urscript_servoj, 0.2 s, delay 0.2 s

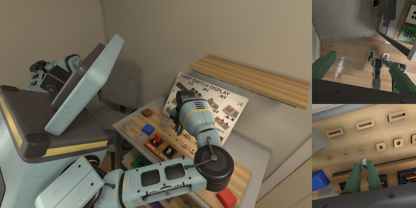R joints 142 44 -99 98 103 -92 53, 539 -237 96, 0 0 -100, -1 -100 0, 14. L joints 145 71 -89 129 109 -101 61, 383 309 122, 0 0 -100, 0 -100 0, 110. Torso joints 296. Base. Camera 58 -479 658, 61 52 -60, 67 -74 5
servoj([2.4824, 0.7748, -1.7302, 1.7076, 1.8028, -1.6060, 0.9263]) # right
rq_move(223) # right
servoj([2.5252, 1.2326, -1.5506, 2.2578, 1.8956, -1.7687, 1.0608]) # left
rq_move(0) # left
set_torso([0.296])
set_base([0.000, 0.000, 0.0000])

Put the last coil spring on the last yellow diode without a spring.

servoj([2.5344, 1.0483, -1.7118, 1.9378, 1.8058, -1.6739, 0.8881]) # right
rq_move(229) # right
servoj([2.5228, 1.2337, -1.5523, 2.2590, 1.8931, -1.7665, 1.0600]) # left
set_torso([0.297])
set_base([0.000, 0.000, -0.0001])
